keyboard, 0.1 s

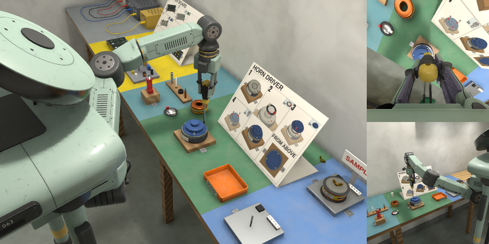R 86 693 1073, 0 100 0, 89 0 -46, 31. Base. Camera 924, 0 62 79, 100 0 0

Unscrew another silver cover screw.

> w1 q13 x31
